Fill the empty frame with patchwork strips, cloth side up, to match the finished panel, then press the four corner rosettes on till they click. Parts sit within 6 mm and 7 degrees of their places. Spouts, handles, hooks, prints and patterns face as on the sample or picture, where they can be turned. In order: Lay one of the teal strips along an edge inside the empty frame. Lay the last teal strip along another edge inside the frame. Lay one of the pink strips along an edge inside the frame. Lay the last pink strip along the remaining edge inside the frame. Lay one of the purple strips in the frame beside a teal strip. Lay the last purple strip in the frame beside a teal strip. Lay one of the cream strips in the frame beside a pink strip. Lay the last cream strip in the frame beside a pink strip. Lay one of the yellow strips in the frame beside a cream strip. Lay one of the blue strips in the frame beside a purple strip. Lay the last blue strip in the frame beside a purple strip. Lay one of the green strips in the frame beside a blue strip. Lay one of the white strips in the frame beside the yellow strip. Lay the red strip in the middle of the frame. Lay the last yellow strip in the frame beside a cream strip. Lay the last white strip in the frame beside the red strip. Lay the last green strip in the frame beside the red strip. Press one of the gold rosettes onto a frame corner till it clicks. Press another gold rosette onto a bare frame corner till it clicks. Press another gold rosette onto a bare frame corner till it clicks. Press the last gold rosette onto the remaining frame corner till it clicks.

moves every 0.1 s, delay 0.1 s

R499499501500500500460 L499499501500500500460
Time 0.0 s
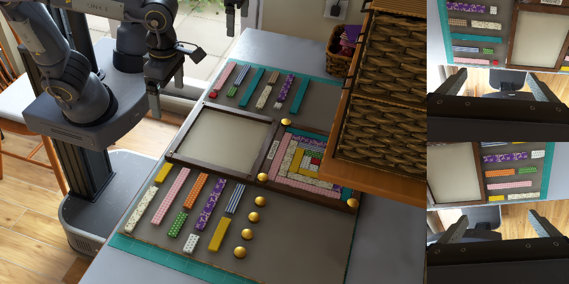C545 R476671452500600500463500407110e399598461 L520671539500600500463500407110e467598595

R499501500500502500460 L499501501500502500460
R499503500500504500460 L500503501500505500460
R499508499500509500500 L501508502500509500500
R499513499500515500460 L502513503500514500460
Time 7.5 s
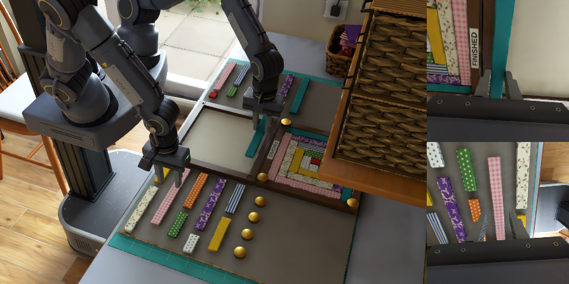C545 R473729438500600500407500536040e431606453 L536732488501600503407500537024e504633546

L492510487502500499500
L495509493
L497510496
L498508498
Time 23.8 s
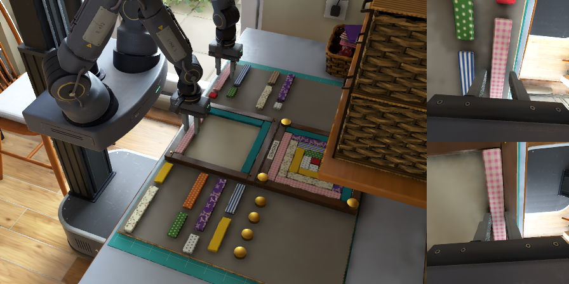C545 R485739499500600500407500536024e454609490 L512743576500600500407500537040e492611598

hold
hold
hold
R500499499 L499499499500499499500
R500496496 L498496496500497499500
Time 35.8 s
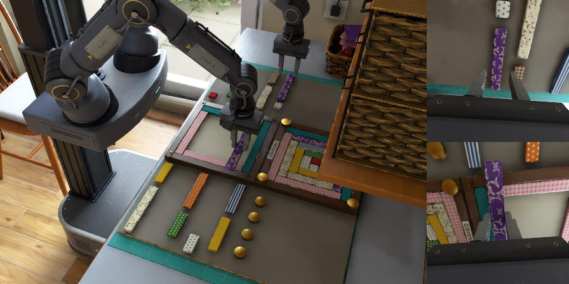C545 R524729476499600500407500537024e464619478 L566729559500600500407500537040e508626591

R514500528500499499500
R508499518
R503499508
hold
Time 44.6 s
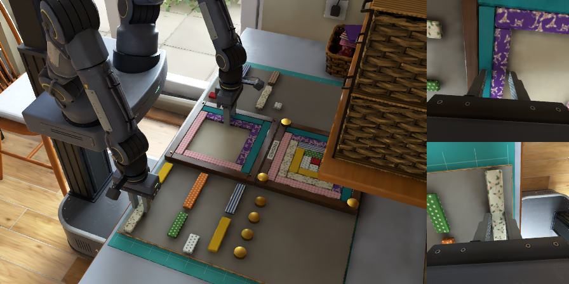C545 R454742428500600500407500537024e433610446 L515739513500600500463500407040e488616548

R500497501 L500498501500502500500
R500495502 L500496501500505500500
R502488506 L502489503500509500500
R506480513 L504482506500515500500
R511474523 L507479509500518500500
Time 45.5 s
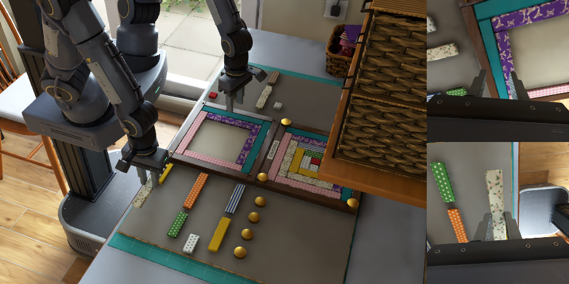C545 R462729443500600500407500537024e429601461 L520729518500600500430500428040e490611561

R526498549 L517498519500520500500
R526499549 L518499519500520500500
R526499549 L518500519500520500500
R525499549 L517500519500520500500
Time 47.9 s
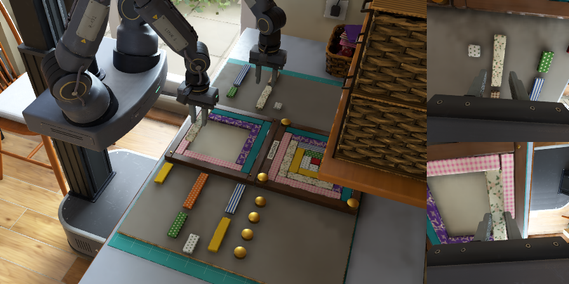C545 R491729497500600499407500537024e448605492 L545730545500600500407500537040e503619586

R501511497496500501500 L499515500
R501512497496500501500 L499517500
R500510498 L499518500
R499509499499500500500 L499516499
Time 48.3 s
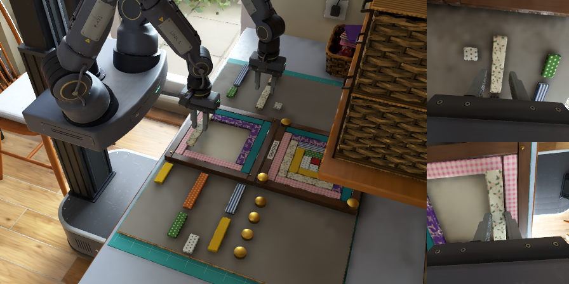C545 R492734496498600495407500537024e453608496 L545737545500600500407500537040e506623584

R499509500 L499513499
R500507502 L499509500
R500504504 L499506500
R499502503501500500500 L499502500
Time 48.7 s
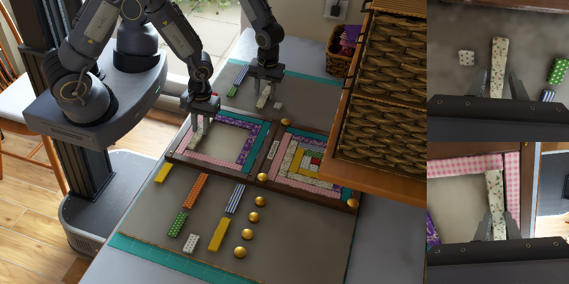C545 R492738497498600494407500537024e455610498 L545742545500600500407500537040e508625583

R499503501503500499500
R498503500504500498500
R497503500504500498500
R497502500
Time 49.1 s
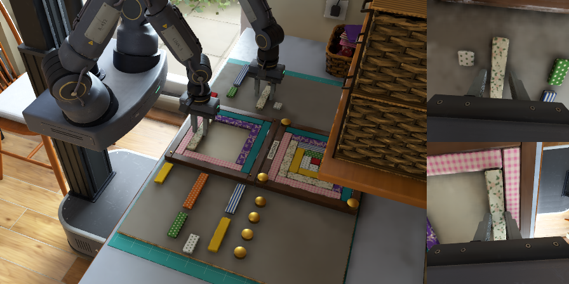C545 R492739497500600499407500537024e456610494 L545742545500600500407500537040e508625582

R497501499
hold
R498499500
hold
hold
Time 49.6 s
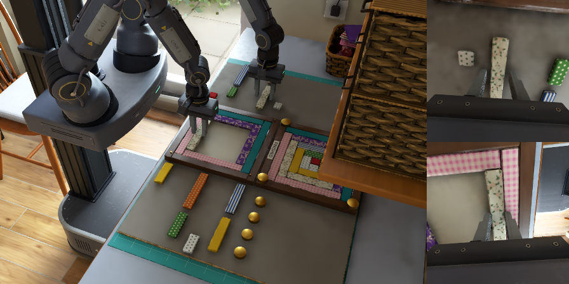C545 R491739497500600500407500537024e456610494 L545742545500600500407500537040e508625582

R498499500501500500516 L499500500500500500460
hold
R498499500500500500500 L499499500
hold
hold
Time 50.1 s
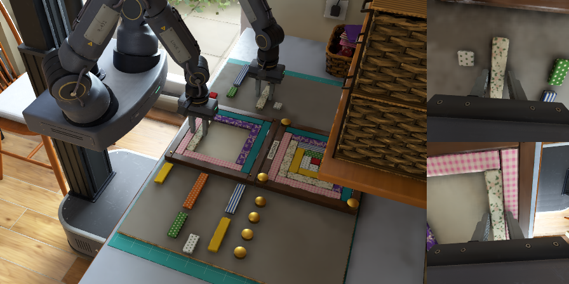C545 R491739497500600500407500537040e455610494 L545742545500600500407500537025e508625582

hold
R500499499 L499499499500499500500
R500497497 L498496498500497500500
R500493493 L496492497500493500500
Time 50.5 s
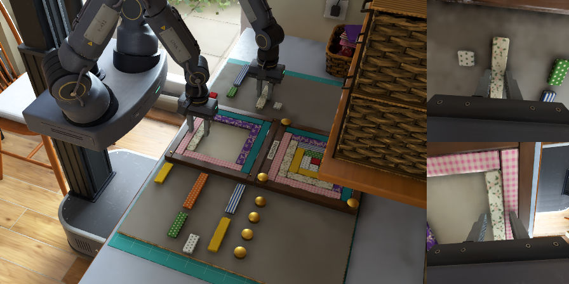C545 R491739497500600500407500537040e455610493 L545742544500600500407500536025e508625582

R501486485 L493483493500487499500
R503480477 L489476487500483499500
R505479467 L483474480500481500500
R506482458 L479476476500480501500
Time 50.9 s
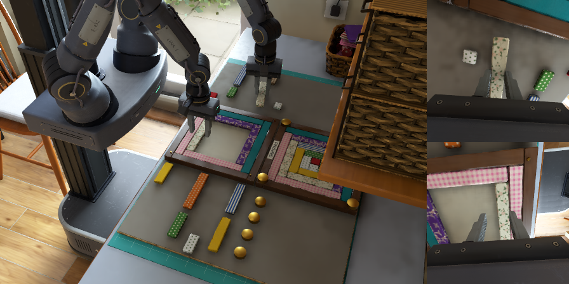C545 R493732487500600500407500537040e450607486 L541734539500600500401501513025e502619579

R507488450 L476483470500480500500
R507494447 L472491466500481500500
R508498446 L469496463500480500500
R508500446 L468498462500480501500
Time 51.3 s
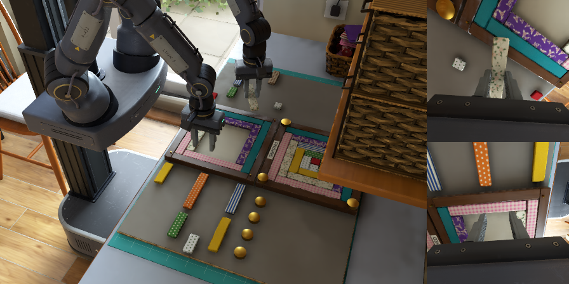C545 R496729465500600500407500537040e449607474 L530729525501600500401501484025e496614570

R508500447 L468499462500480501500
R508499445 L468499461500480500500
R507499447 L469500463500481500500
R508500446 L468500462499480500500
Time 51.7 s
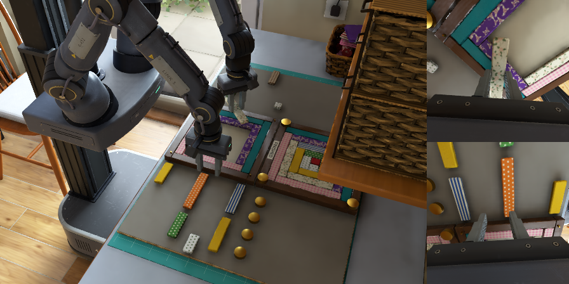C545 R500729442500600500407500537040e451612462 L516729509500600501410500456025e490613556

R508500447 L468499462499480500500
R508499447 L469499462500480500500
R507499451500501500500 L470499464500480500500
R507499456 L471500466500480500500
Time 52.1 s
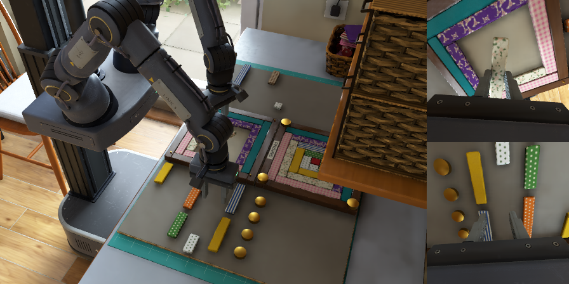C545 R504729419500600501407500537040e453619452 L504729492500600500427500431025e481614543

R505499466 L474499471499480500500
R504499476 L478499476499481500500
R502499486 L484499481499481500500
R501499493 L489500487500482500500
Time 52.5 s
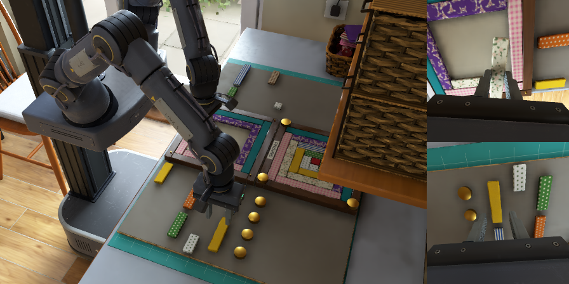C545 R506729407500600501407500537040e455624446 L494729481500600500450500414024e473616534

L493499493500486500500
L496499497500491500500
L498499499
hold
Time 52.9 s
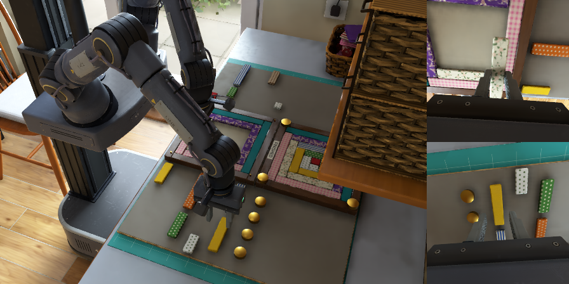C545 R506729407500600501407500537040e455625446 L492729478500600500463500407024e471616532

hold
R500500501 L501500501
R500503501 L505502500500500501500
R500508501 L510505499500500502500
R499513501 L518510497501500503500
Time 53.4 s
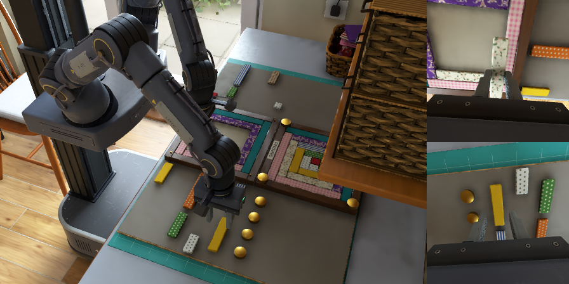C545 R506731407500600500407500537040e456626446 L495730478499600501463500407024e473618531

R499516502 L522512495502500504500
R499518502 L520511496
R500517502 L513509498500500502500
R499515501 L507508499
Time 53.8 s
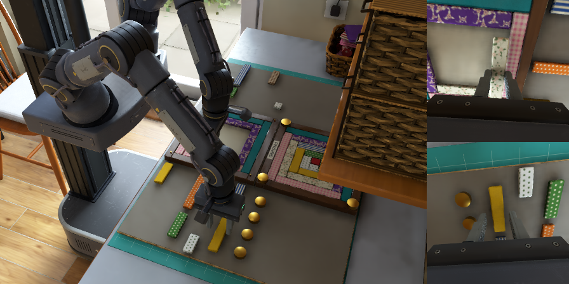C545 R506737407500600501407500537040e457628445 L502734476495600503463500407024e479624529

R499512501 L503508500
R499507501 L502505499
R500503502 L502502499
L501503500499500497500
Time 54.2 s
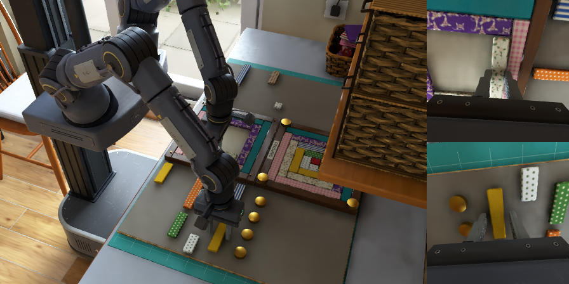C545 R506742407500600501407500537040e459632444 L504737475494600502463500407024e481627527

L499505500498500495500
L498504499498500495500
L498502499
L498500500
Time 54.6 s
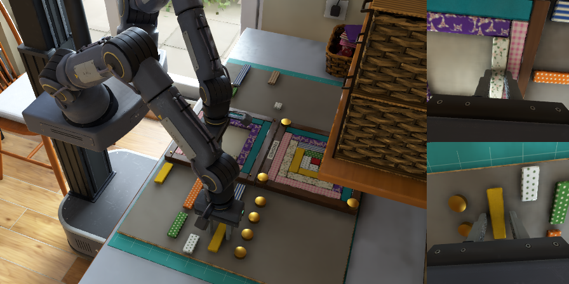C545 R506742407500600501407500537040e459632444 L503739474500600500463500407024e479627526

hold
hold
R499499501499500500460 L499499500499499500516
hold
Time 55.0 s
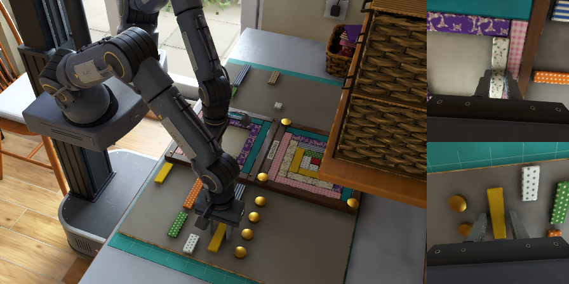C545 R506742407500600500407500537040e459632444 L503739474500600500463500407024e478627526

L499499500500500500500
L499499500500500500500
hold
hold
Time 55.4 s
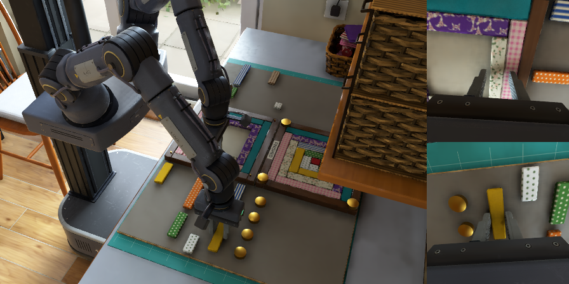C545 R506742407500600500407500537024e459632444 L503739474500600500463500407040e478627526

L500499502
R499496503 L500496504500503500500
R499491507 L501492508500507500500
R499483514 L503485517500512500500
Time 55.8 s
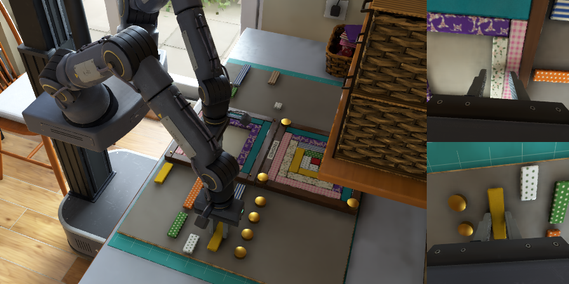C545 R506741408500600500407500537024e459630445 L504738476500600500459500409040e479625527

R498477522 L506480527500517500500
R496473532 L509478538500519500500
R495475540 L510482545500519500500
R495483547 L512489550500520500500
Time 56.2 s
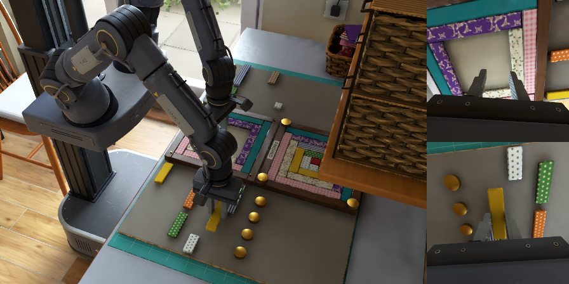C545 R504731421500600500407500537024e455620453 L507730490500600500436500423040e482616541

R495490552 L513495553500520500500
R495496555 L513498554500520500500
R494498555 L512499553500519500500
R494499555 L513500554500519500500
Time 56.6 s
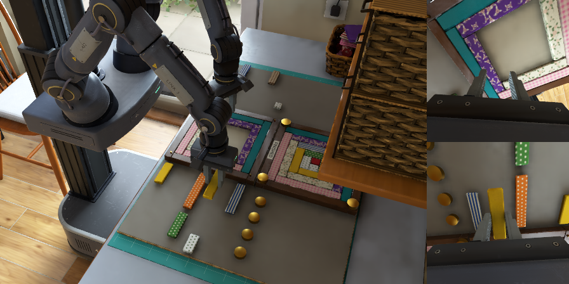C545 R502729443500600499407500537024e452612464 L512729513500600500416500445040e487611558

R494499555 L513500554501520500500
R494500555501499500500 L512499554501520500500
R494500554 L512499553500520500500
R494499553 L513500553500520499500
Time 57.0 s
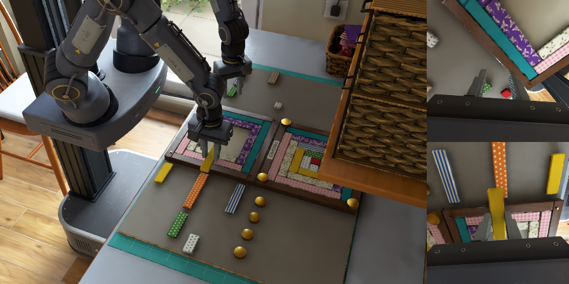C545 R500729467500600500407500537024e452608476 L518729536500600500404500472040e490608576

R495499552 L513500553500519499500
R495499548 L512499553501519500500
R495500542 L512499553501520500500
R496500532 L511499550500520500500
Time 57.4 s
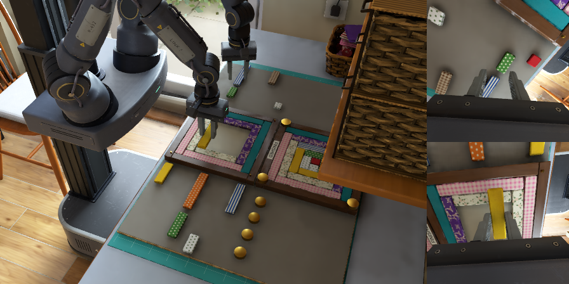C545 R498729487500600500407500537024e451607488 L524729559500600500400500500040e488608592

R496500524 L511499547500520500500
R498499514 L509499537501520499500
R499499507 L506499528501519499500
R499499502 L503499517500514500500
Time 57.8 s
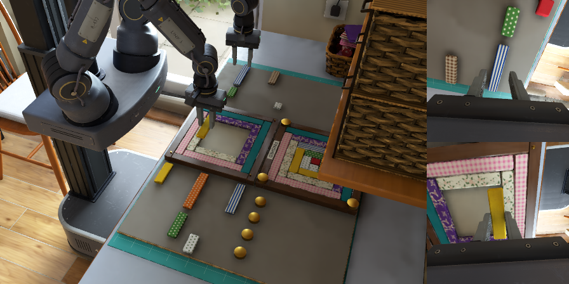C545 R497729494500600500407500537024e450607492 L527729575500600500404500529040e486608602

L502499509500508500500
hold
L499499500
hold
hold
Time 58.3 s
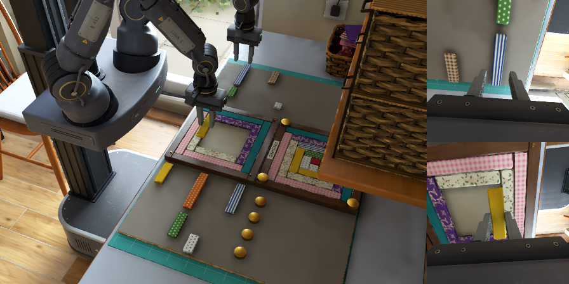C545 R497729495500600500407500537024e450607492 L528729578500600500407500536040e486609603

R499500499 L499501499
R500503499 L499505499
R501507500 L499509499500501500500
R502512500 L499513499
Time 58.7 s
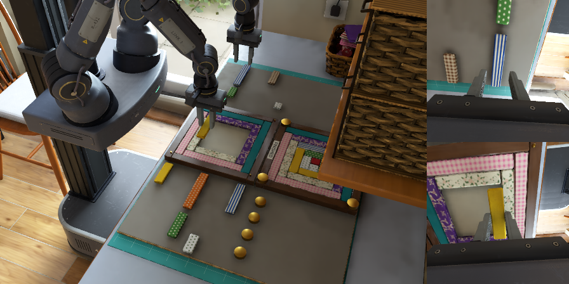C545 R497730494500600500407500537024e451607492 L528730578500600500407500536040e487609603

R502514500 L498516499
R501513500 L498517498
R500511500 L498517498
R500510499 L499515499
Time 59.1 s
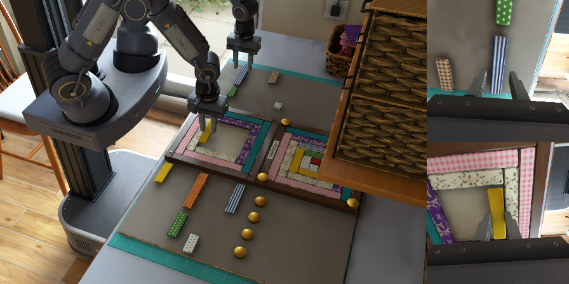C545 R498735495500600500407500537024e455610493 L528737577500600500407500537040e492612602

R499509499 L499512500
R498507499 L499508500
R496504499 L499504500
R495501499
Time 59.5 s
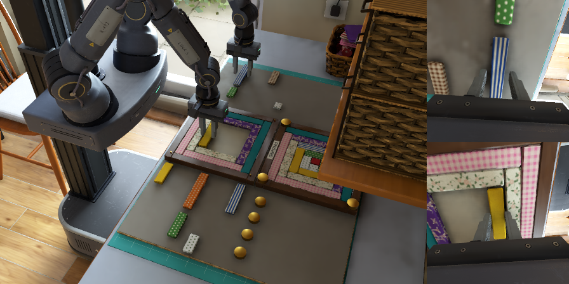C545 R498739494500600500407500537024e458613493 L528742577500600500407500537040e496616600

R495500498
hold
hold
R498500499500500500516 L499499499500500500460
hold
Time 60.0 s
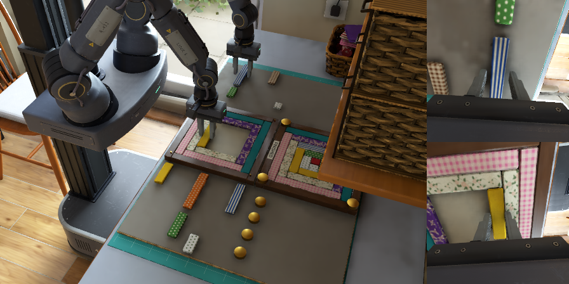C545 R497739494500600500407500537024e458612493 L528743577500600500407500537040e496616600

hold
hold
R499499499
hold
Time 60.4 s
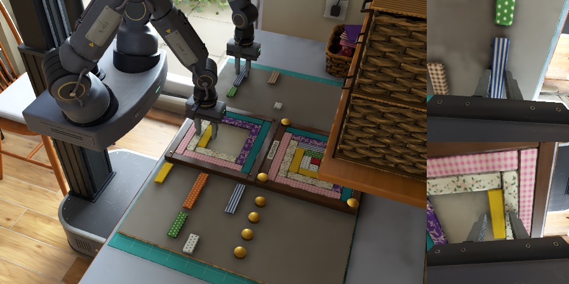C545 R497739494500600500407500537040e458612493 L528742577500600500407500537025e496616600

hold
R500497497 L499496497
R502492492 L499491493
R505485482 L498483485
R508480471 L498477477
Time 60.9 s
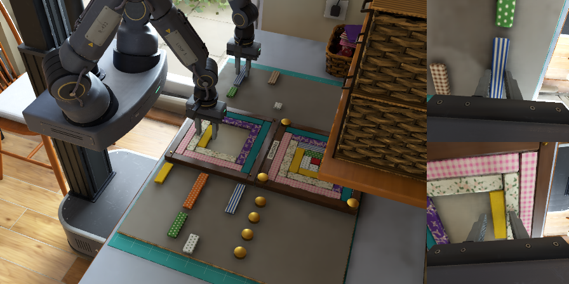C545 R497738492500600500407500537040e457612492 L528741576500600499407500537024e495615600

R512479461 L498474466
R515482454 L499475457
R516488449 L499482450
R516495448 L498490447
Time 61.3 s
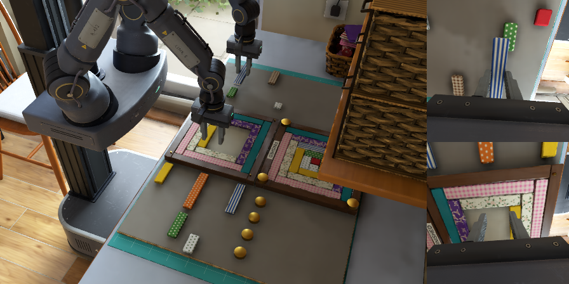C545 R503729475500600500407500537040e455610479 L528730560500600500407500537024e492611593

R517498447 L498496445
R517499449 L498499445
R516499450 L498499446
R515500453 L498499447
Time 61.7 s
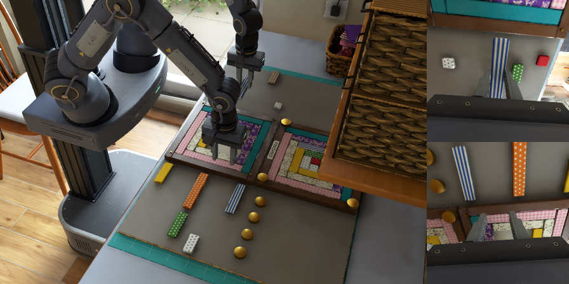C545 R511729452500600501407500537040e458616468 L527729536500600500407500537024e497614579

R513499461 L498499446
R510499470 L498500447
R506499482 L498499451
R503500490 L498499455
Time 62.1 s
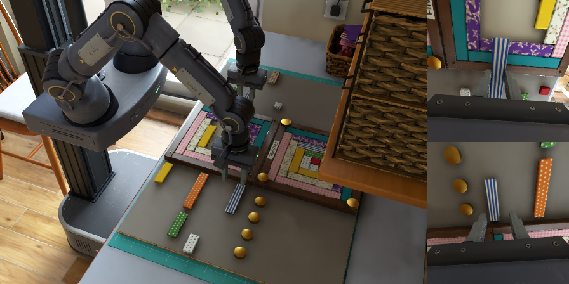C545 R517729436500600501407500537040e461621462 L527729514500600500407500537024e499619564

R501499497 L499499465
L499499474
R499499501 L499499484
L499499493
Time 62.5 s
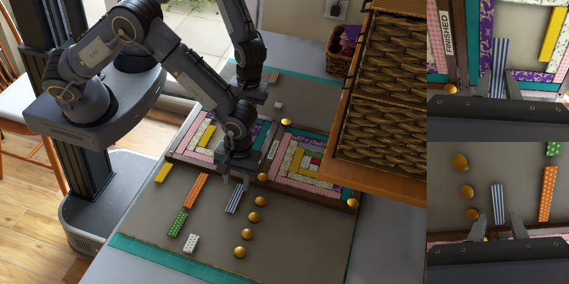C545 R517729435500600500407500537040e461621461 L527729499500600500407500537024e500623556

L500500498
hold
hold
hold
